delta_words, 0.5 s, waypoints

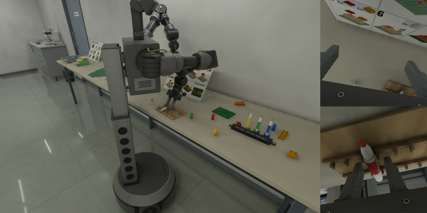R 48 578 1050, -45 82 -36, 63 0 -78, 34. L 101 408 1371, -1 100 0, 74 0 -67, 110. Base. Camera 606, -1 48 88, 100 2 0

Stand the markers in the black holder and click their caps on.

R left 1 down 3 near 2 tipaway 0 close 34 L right 0 B500500500
